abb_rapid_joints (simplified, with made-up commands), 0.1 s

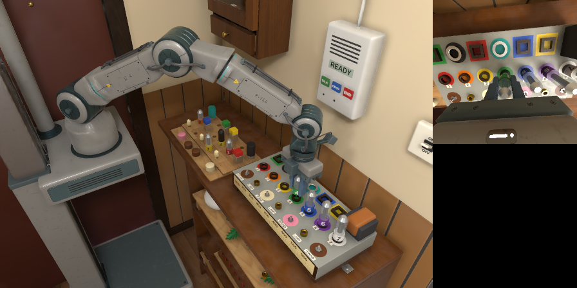R joints 47 57 2 65 -2 58 -45, 519 -469 107, 0 0 -100, 2 -100 0, 25. Torso joints 581. Base. Camera 39 -954 776, 34 71 -61, 88 -46 -5
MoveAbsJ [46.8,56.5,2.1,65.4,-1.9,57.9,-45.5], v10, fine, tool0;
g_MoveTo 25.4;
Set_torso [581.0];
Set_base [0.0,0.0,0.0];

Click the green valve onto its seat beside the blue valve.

MoveAbsJ [46.8,56.7,2.1,65.4,-1.9,57.6,-45.5], v10, fine, tool0;
g_MoveTo 0.4;
Set_base [0.1,0.0,0.0];
